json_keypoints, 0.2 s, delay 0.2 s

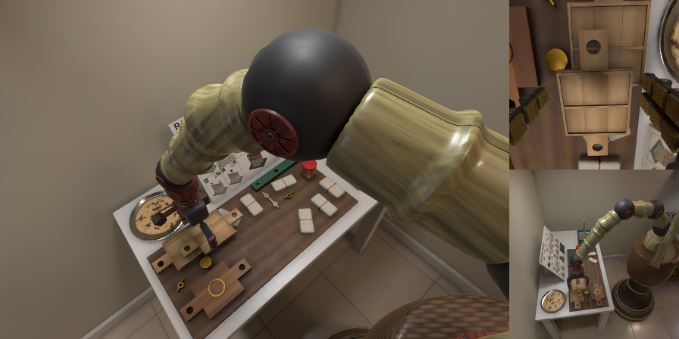R 405 546 72, -4 3 -100, 76 64 -1, 118. Camera 47 335 801, 62 6 -78, -1 -100 -8
{"arm": {"points": [410.3, 542.8, 191.5, 352.4, 501.8, 72.6, 458.2, 590.9, 70.8]}}

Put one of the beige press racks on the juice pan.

{"arm": {"points": [414.2, 541.6, 174.2, 353.2, 502.4, 56.2, 459.0, 591.4, 53.0]}}
